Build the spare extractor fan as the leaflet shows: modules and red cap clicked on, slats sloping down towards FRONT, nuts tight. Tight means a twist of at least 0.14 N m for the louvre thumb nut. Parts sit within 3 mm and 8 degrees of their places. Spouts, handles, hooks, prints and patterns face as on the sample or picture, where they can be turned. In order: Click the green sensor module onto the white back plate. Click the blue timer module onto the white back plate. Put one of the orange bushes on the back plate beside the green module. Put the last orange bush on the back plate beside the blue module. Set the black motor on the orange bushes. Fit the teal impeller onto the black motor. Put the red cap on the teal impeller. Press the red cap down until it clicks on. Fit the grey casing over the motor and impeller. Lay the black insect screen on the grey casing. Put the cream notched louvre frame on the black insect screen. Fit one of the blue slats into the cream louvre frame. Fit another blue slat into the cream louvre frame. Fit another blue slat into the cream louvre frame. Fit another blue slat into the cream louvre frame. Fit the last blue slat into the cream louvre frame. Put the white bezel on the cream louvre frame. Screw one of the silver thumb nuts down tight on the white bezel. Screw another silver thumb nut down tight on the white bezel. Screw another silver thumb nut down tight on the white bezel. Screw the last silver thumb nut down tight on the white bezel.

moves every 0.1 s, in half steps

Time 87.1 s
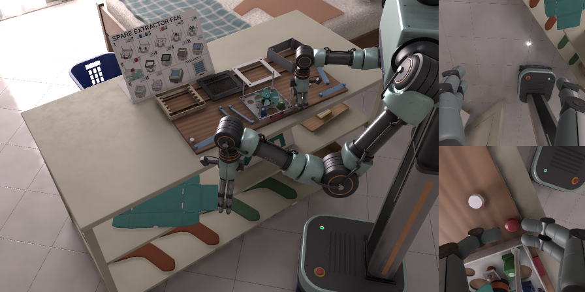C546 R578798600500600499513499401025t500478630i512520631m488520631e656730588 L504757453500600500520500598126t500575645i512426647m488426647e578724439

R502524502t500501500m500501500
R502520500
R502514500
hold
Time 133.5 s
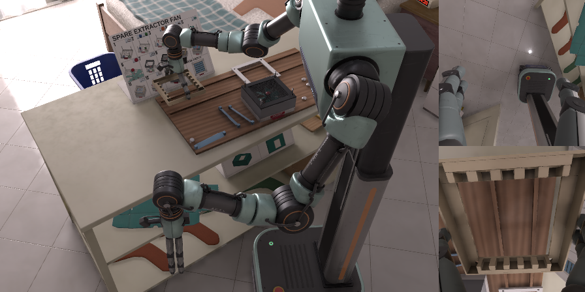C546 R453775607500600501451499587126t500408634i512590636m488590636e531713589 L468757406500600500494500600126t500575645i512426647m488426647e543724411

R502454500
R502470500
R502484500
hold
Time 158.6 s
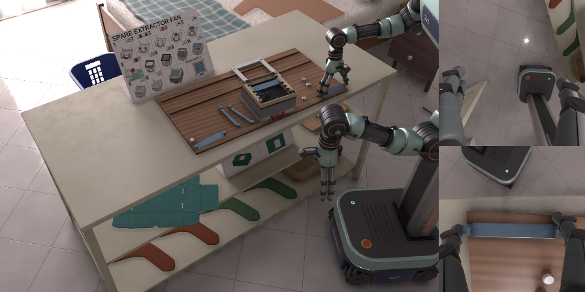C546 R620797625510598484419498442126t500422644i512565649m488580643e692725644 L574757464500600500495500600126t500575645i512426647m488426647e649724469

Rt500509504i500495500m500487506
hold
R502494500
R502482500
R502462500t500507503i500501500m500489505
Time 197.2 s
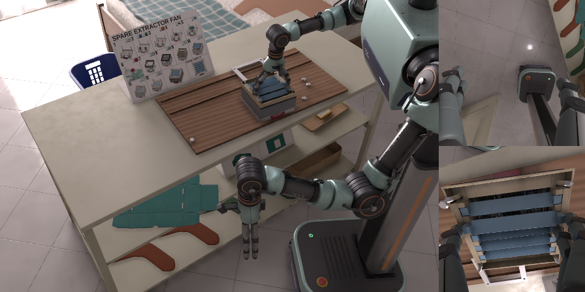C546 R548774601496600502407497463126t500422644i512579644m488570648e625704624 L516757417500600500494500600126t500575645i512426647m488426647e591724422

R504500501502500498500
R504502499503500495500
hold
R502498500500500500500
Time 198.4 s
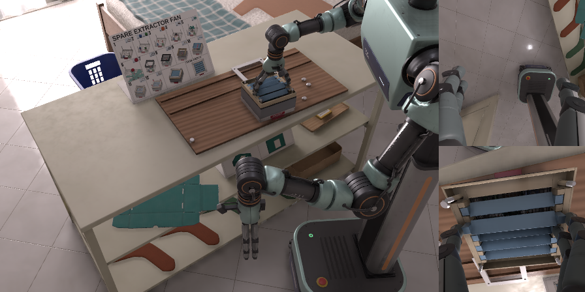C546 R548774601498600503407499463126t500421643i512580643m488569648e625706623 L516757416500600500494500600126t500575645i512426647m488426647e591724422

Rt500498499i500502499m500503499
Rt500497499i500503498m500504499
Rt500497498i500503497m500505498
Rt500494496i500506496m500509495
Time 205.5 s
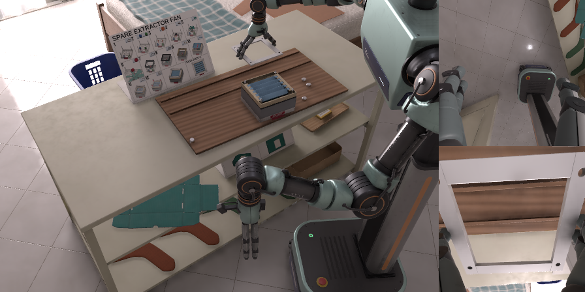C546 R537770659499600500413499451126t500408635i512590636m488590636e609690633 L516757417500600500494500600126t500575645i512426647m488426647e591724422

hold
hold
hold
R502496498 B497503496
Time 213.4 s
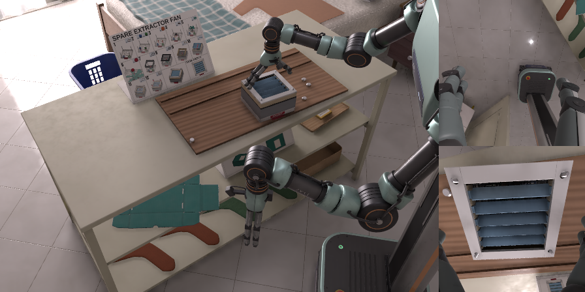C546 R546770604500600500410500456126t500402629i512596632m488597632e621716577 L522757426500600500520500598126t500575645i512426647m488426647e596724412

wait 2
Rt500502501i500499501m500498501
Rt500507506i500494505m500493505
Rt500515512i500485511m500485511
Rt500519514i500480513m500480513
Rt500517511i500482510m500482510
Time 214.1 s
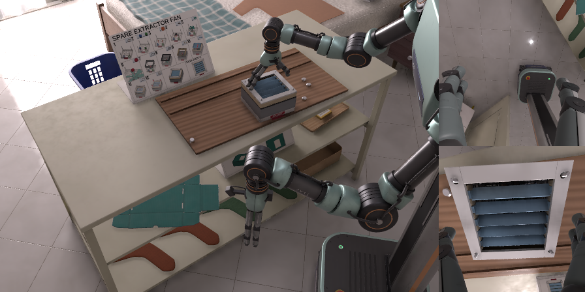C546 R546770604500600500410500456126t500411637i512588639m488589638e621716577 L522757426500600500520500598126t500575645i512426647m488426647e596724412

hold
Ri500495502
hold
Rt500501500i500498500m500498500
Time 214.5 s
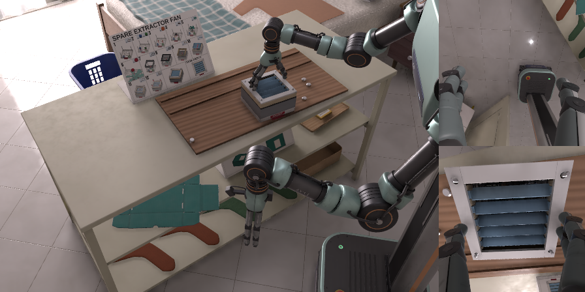C546 R546770604500600500410500456126t500425646i512574646m488574646e621716577 L522757426500600500520500598126t500575645i512426647m488426647e596724412

R502496500t500509500i500490501m500489501
R504492499t500512500i500487501m500487501
R507486503t500511500i500488500m500488500
R510486506t500508499i500490499m500489499
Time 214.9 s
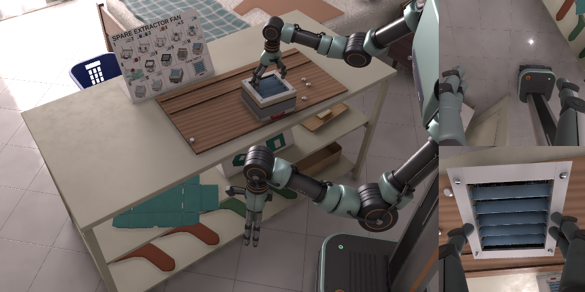C546 R546768604500600500410500456109t500436646i512562647m488561647e621716577 L522757426500600500520500598126t500575645i512426647m488426647e596724412

R515484511500498500500t500507499i500490499m500489499
R520486516t500506500i500489500m500488500
R525488521500498500500t500506500i500488500m500487498
R530492526500496500500t500507500i500488495m500487493
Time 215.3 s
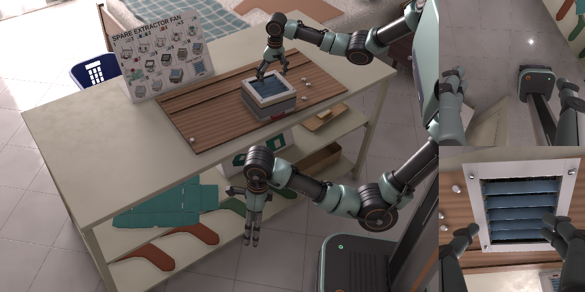C546 R550766608500600500411500455088t500444646i512549647m488548646e625716580 L522757426500600500520500598126t500575645i512426647m488426647e596724412

R538496531t500508500i500488491m500487488
R541496536500496500500t500509500i500487485m500488486
R545500537500496500500t500509497i500488488m500489490
R546502539500496500500t500509493i500489492m500489495
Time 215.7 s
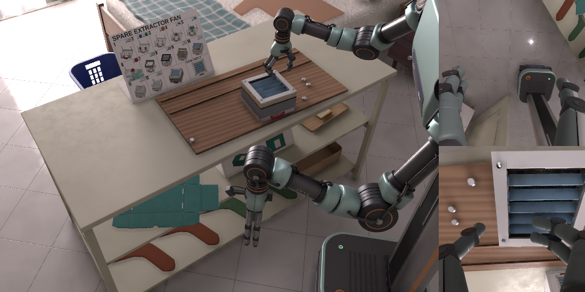C546 R558766615500600500412500452061t500454645i512532633m488531632e632715587 L522757426500600500520500598126t500575645i512426647m488426647e596724412

R546504541500496500500t500509490i500490498m500490499
R548504541500496500500t500513487i500494500m500495500
R548504541500494500500t500511490i500495500m500496500
R546504539500494500500t500509494i500497500
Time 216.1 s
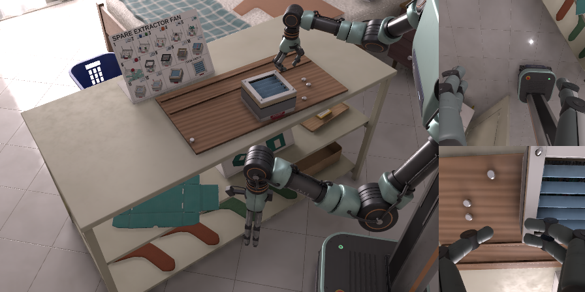C546 R567767623500600500414500449040t500466634i512524631m488523631e642712594 L522757426500600500520500598126t500575645i512426647m488426647e596724412

R546506539500496502500t500506498
R546508539500496500500t500505500
R545510537500496500500t500505500
R545514537500496500500t500505499i500498499m500498499
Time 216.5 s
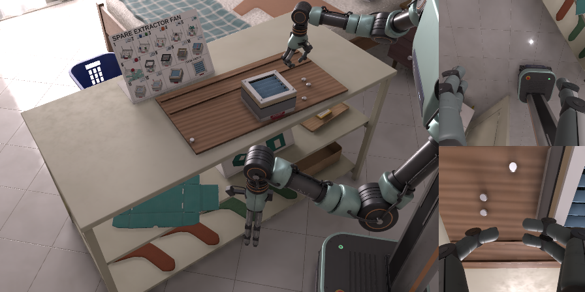C546 R577769633500600500416500446030t500475630i512522631m488521631e650708600 L522757426500600500520500598126t500575645i512426647m488426647e596724412

R545520537500494500500t500503500i500499500m500500501
R543524536t500501499i500498499m500498499
R540530532500496500500t500500501i500501500m500501500
R535536529502496500500t500500501i500501500
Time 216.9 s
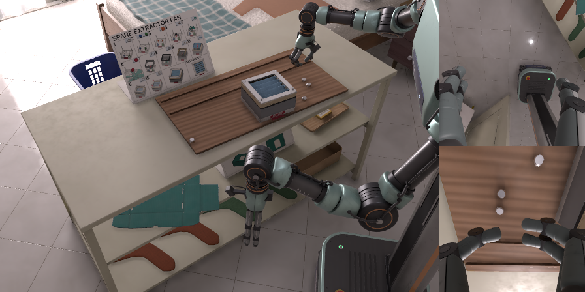C546 R586775641500600499418500443026t500478629i512520630m488520630e655705603 L522757426500600500520500598126t500575645i512426647m488426647e596724412

R528542523502494500500t500500501
R522548516t500500499
R514548507500496502500t500500499
R507542503500496502500
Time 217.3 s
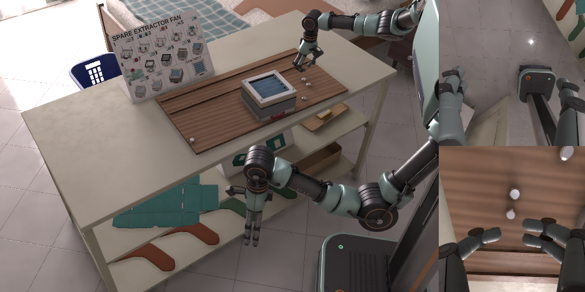C546 R590785645500600500420500440027t500478629i512521630m488521630e654707601 L522757426500600500520500598126t500575645i512426647m488426647e596724412

R504536501
R502532500
R502526498
R501522496
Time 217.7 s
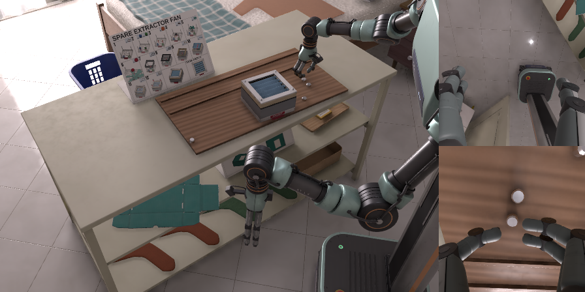C546 R591793646500600499420499439027t500478629i512521630m488521630e650710598 L522757426500600500520500598126t500575645i512426647m488426647e596724412

R502514498
R502510498
R502504500
hold
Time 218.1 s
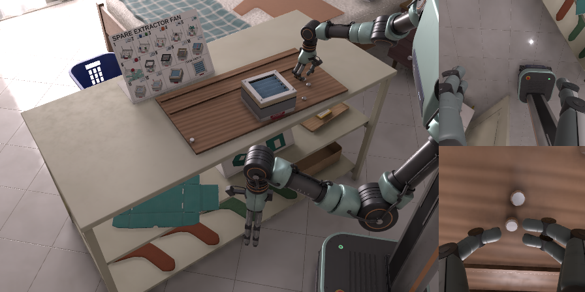C546 R591796645500600500420499439027t500478629i512521630m488521630e649711597 L522757426500600500520500598126t500575645i512426647m488426647e596724412

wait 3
R502496498
hold
hold
R502498498
R502502498500498500500
R502510498
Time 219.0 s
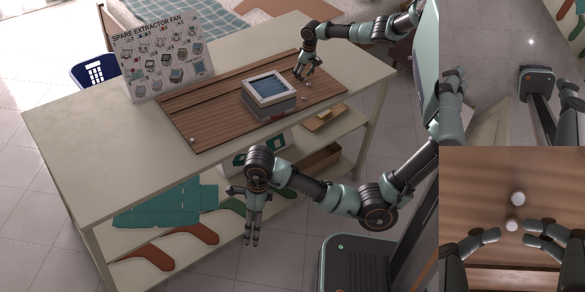C546 R591796646500600500421500439027t500478629i512521630m488521630e649711597 L522757426500600500520500598126t500575645i512426647m488426647e596724412

R500518498
R500522498
R502518498
R502512498502500500500
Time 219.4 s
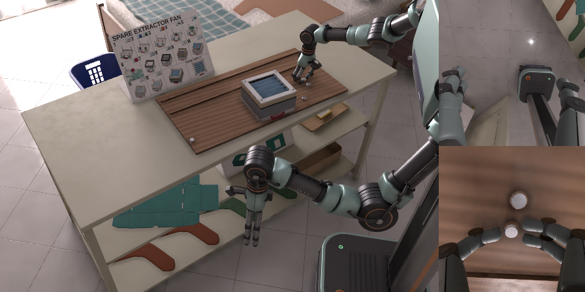C546 R590800646500600499421499439027t500478629i512521630m488521630e645712596 L522757426500600500520500598126t500575645i512426647m488426647e596724412

hold
hold
hold
Rt500505500i500495500m500495500
hold
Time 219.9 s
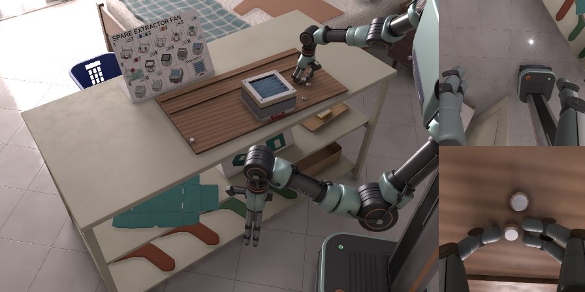C546 R590802645500600500421500439025t500478629i512521630m488521630e645712595 L522757426500600500520500598126t500575645i512426647m488426647e596724412

hold
Rt500503500i500495500m500495500
Rt500502500i500495500m500495500
Rt500503500i500495500m500495500
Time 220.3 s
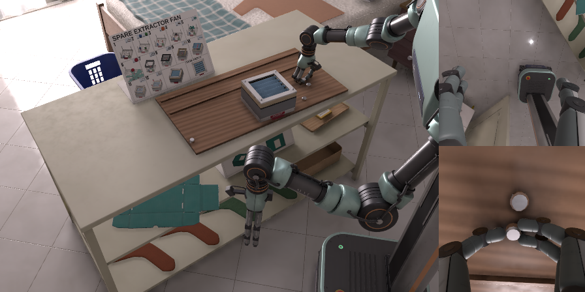C546 R590802645500600500421500439016t500483629i512515630m488515630e645712595 L522757426500600500520500598126t500575645i512426647m488426647e596724412

Rt500498500i500498500m500495500
Rt500500499m500500499
Rt500503498i500499499m500499499
Rt500506497i500497498m500499498
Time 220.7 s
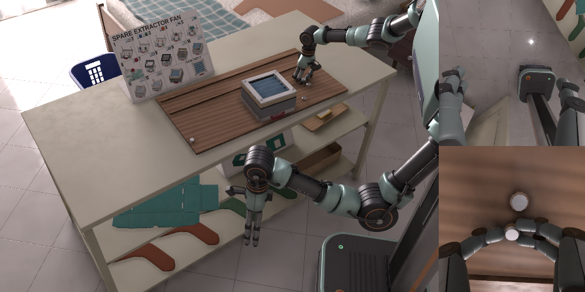C546 R590802645500600500421500439014t500482629i512513631m488513630e645712595 L522757426500600500520500598126t500575645i512426647m488426647e596724412

Rt500504498i500498498
Rt500504499i500496499m500496499
hold
Ri500496499
Rt500504498i500496498m500496498
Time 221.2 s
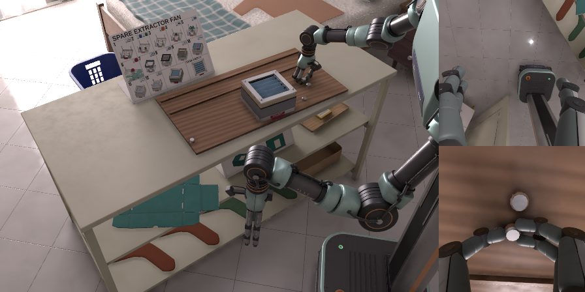C546 R590802645500600500421500439012t500484629i512512631m488513631e645712595 L522757426500600500520500598126t500575645i512426647m488426647e596724412

R502494498500498500500
R499484496500494500500
R493472495500484500500
R486462491500468500500
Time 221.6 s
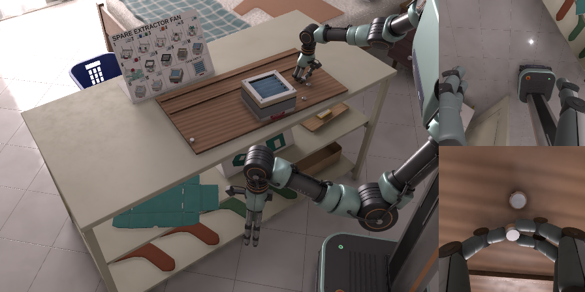C546 R590799645500600500425500434011t500484629i512512631m488513631e646712596 L522757426500600500520500598126t500575645i512426647m488426647e596724412

R474452485500452500500m500496498
R463448480500442500500
R456448477500436500500
R453448474500434500500
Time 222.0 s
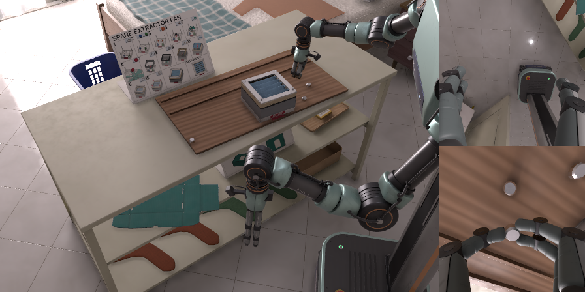C546 R582789641500600500457500410011t500484629i512512631m488513631e645711596 L522757426500600500520500598126t500575645i512426647m488426647e596724412

R453450474500434500500
R453452474500436500500
R451454472500434500500
R449454472500434500500
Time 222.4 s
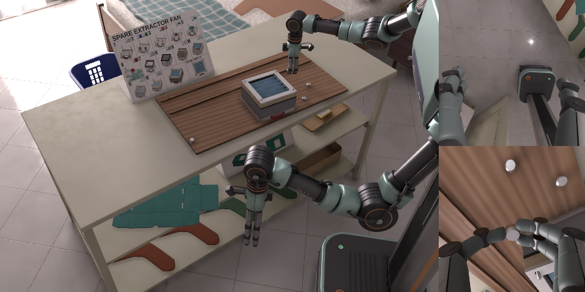C546 R573780637500600500499500400011t500484629i512512631m488513631e639711595 L522757426500600500520500598126t500575645i512426647m488426647e596724412

R449456472498434500500
R448460471498436500500
R449468472500438500500
R456482475500448500500
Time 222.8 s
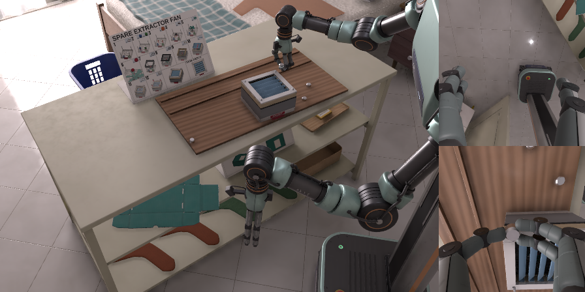C546 R560771630500600500551500414011t500484629i512512631m488513631e630710591 L522757426500600500520500598126t500575645i512426647m488426647e596724412

R469496480500464500500
R485508489500480502500
R495512495500490502500
hold
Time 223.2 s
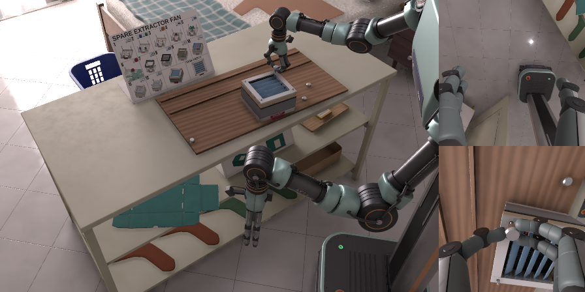C546 R555772628500600500566500425011t500484629i512512631m488513631e625710589 L522757426500600500520500598126t500575645i512426647m488426647e596724412

hold
hold
hold
R502502500
R502506500
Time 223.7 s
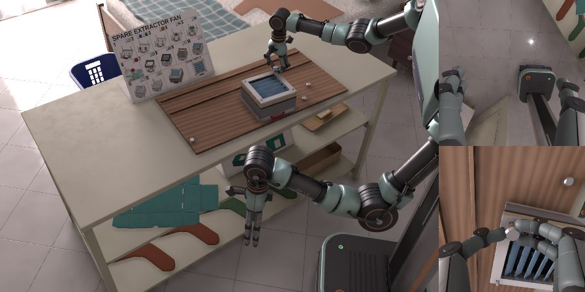C546 R555773628500600500566500425011t500484629i512512631m488513631e625710589 L522757426500600500520500598126t500575645i512426647m488426647e596724412

R502508500
R504508499
R503510497
R503510497
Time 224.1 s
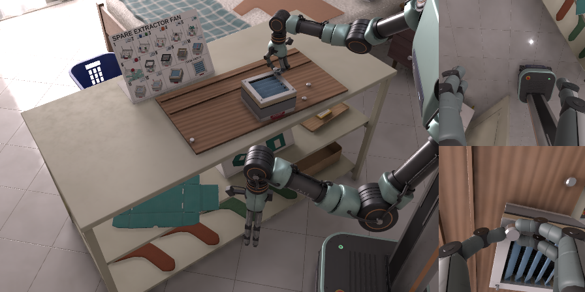C546 R555775628500600500566500425011t500484629i512512631m488513631e624710588 L522757426500600500520500598126t500575645i512426647m488426647e596724412

hold
R502498500
hold
hold
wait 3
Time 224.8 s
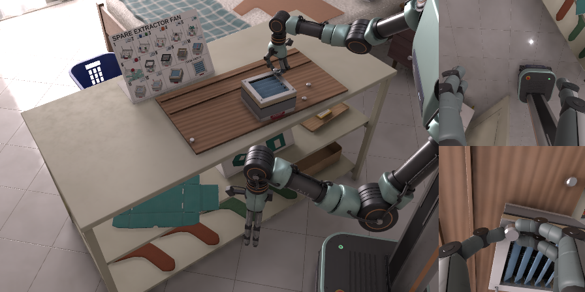C546 R555776628500600499566500425012t500484629i512512630m488512630e624710588 L522757426500600500520500598126t500575645i512426647m488426647e596724412

R502498500500544500500
R502498500500590500500t500506498i500495497m500495497
R502498500500610500500
R502498500500610500500
